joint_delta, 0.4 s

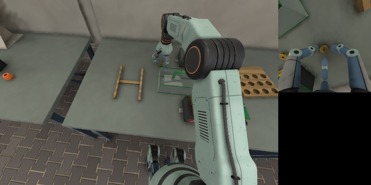R joints -13 44 55 -3 71 -17, 613 136 882, -1 -1 -100, 86 50 -1, 40, tips 0 -27 146, 24 14 146, -24 14 146. Torso joints 184. Base. Camera 45 218 1417, 50 6 -86, 12 -99 0

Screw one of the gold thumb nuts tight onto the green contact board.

R499494534499471502488t500507500i496497500m504497500
